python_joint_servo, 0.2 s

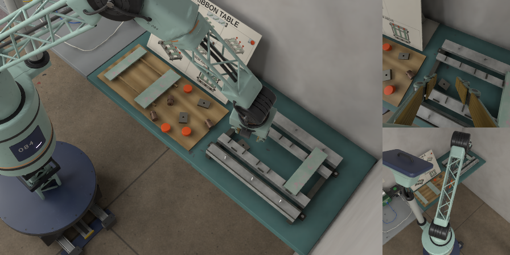R joints -30 45 94 29 41 81, 718 519 92, -10 30 -95, 96 29 -1, 65. Torso joints 165. Base. Camera 1012 -201 1349, -31 41 -86, 74 67 5
arm.servo_j([-0.524, 0.787, 1.643, 0.500, 0.707, 1.420])
arm.gripper.move(0.065)
torso.move(0.165)
base.move(0.000, 0.000, 0.000)

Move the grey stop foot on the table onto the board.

arm.servo_j([-0.542, 0.768, 1.689, 0.482, 0.615, 1.606])
